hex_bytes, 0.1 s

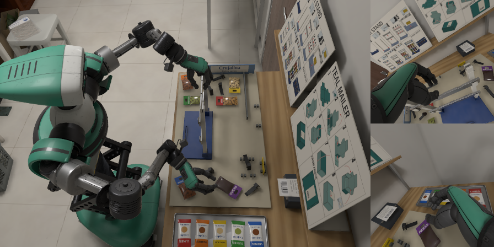R 22 1137 514, 86 51 0, 0 0 -100, 16, tips 15 31 125, 24 62 125, 7 62 126, -10 40 66, -22 39 60. L -9 906 810, 8 99 -11, -100 8 1, 16, tips 15 -31 124, 24 -62 126, 7 -62 125, -10 -40 66, -21 -39 60. Base. Camera 2079, -6 82 57, 100 7 0

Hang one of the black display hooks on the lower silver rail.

800800800800800800D3E800800800800800800800800800800800800800800800800800800800800800BD680087381A80078081A7F384E7CD800800800800800800800800800
